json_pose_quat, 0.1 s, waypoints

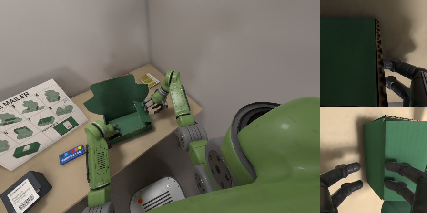R 526 -152 73, 1 56 -83, 1 83 56, 41, tips 18 -29 136, 18 27 134, -18 27 134, -18 -28 135. L 521 119 8, 44 0 -90, 1 100 0, 6, tips 18 10 125, 18 -13 126, -18 -12 127, -18 9 128. Base. Camera 99 -31 719, 54 -24 -81, -41 -91 0
{"right": {"position": [0.526, -0.152, 0.073], "rotation": [0.004, 0.007, 0.957, 0.291], "gripper": 0.041, "thumb": [0.018, -0.029, 0.136], "index": [0.018, 0.027, 0.134], "middle": [-0.018, 0.027, 0.134], "ring": [-0.018, -0.028, 0.135]}, "left": {"position": [0.521, 0.119, 0.008], "rotation": [0.224, 0.005, 0.974, 0.001], "gripper": 0.006, "thumb": [0.018, 0.010, 0.125], "index": [0.018, -0.013, 0.126], "middle": [-0.018, -0.012, 0.127], "ring": [-0.018, 0.009, 0.128]}, "base": [0.000, 0.000, 0.000]}

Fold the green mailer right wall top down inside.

{"right": {"position": [0.525, -0.137, 0.070], "rotation": [0.004, 0.010, 0.968, 0.252], "gripper": 0.022, "thumb": [0.018, -0.022, 0.133], "index": [0.018, 0.016, 0.130], "middle": [-0.018, 0.015, 0.130], "ring": [-0.018, -0.015, 0.130]}, "left": {"position": [0.521, 0.118, 0.008], "rotation": [0.222, 0.003, 0.975, 0.001], "gripper": 0.000, "thumb": [0.019, 0.004, 0.122], "index": [0.018, -0.003, 0.120], "middle": [-0.018, -0.002, 0.121], "ring": [-0.018, -0.002, 0.121]}}
